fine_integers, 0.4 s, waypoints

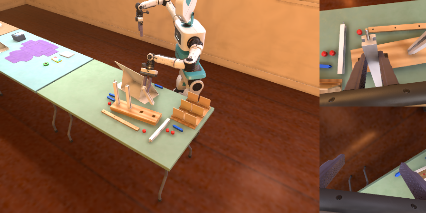R 429 -401 364, 0 0 -100, 0 100 0, 128. L 513 447 259, 28 44 -85, 78 -63 -7, 25. Base. Camera 694 1839 1334, -15 -73 -66, -98 20 1
42914,-40064,36388,3,-31408,52,12800,51305,44742,25899,-25131,-11731,-6546,2540,0,0,0

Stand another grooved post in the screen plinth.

42914,-40062,36394,4,-31410,42,12800,55419,45022,28096,-22519,-11186,-10932,0,-9,-1,1
